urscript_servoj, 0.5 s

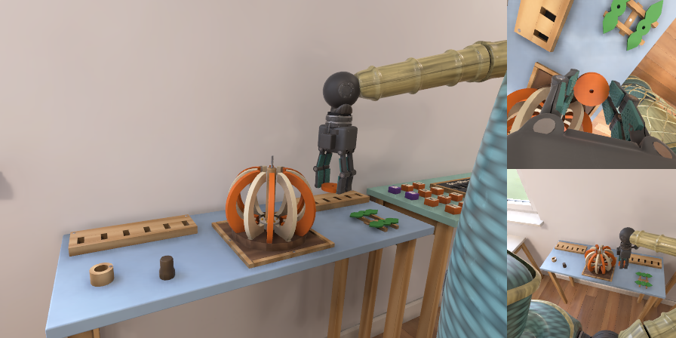R joints 130 61 50 124 -76 -77 140, 597 -299 130, 0 -1 -100, -100 -9 0, 53. Torso joints 511. Camera 106 321 348, 78 -58 -24, -59 -81 3
servoj([2.2735, 1.0575, 0.8725, 2.1607, -1.3330, -1.3504, 2.4366])
rq_move(134)
set_torso([0.511])

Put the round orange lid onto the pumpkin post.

servoj([2.3349, 0.8596, 1.0024, 2.0370, -1.1224, -1.4276, 2.4788])
rq_move(156)
set_torso([0.512])
